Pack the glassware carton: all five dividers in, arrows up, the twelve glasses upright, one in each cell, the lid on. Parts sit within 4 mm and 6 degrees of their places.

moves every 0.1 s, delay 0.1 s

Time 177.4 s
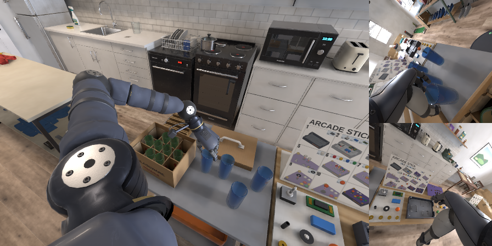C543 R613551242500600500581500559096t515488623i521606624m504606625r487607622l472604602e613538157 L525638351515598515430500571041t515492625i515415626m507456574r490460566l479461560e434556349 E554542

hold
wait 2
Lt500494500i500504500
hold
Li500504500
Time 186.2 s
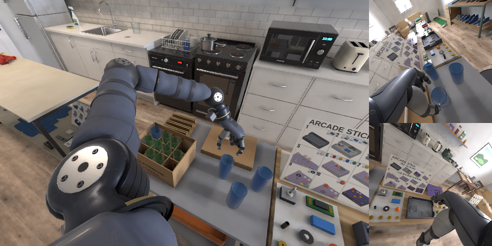C543 R613551242500600500581500559096t515488623i521606624m504606625r487607622l472604602e613538157 L546627345492598481408500538038t515489624i515417625m507456574r490460566l479460559e455551357 E554542

L500510500
L499504500
L500501500500500500500
hold
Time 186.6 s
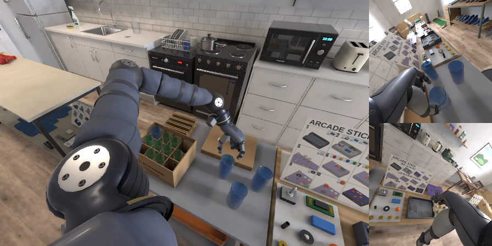C543 R613551242500600500581500559096t515488623i521606624m504606625r487607622l472604602e613538157 L546630345492598481408500538038t515489624i515417625m507456574r490460566l479460559e457552357 E554542

hold
hold
L499508500t500503500i500497500
L500516500
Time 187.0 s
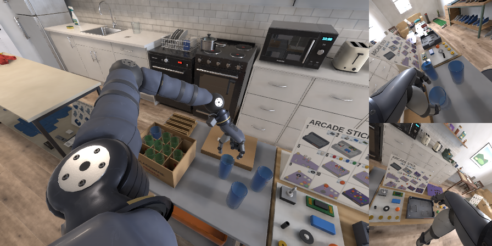C543 R613551242500600500581500559096t515488623i521606624m504606625r487607622l472604602e613538157 L546630345492598481408500538038t515489624i515417625m507456574r490460566l479460559e457552357 E554542

L500520500
L500519500
L500514500
L500507500
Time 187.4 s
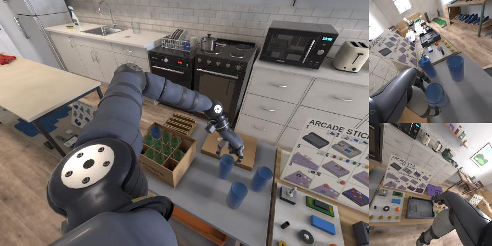C543 R613551242500600500581500559096t515488623i521606624m504606625r487607622l472604602e613538157 L546638345492598481408500538042t515492624i515414625m507456574r490460566l479460559e459555357 E554542

hold
hold
hold
Lt500495500i500505500
hold
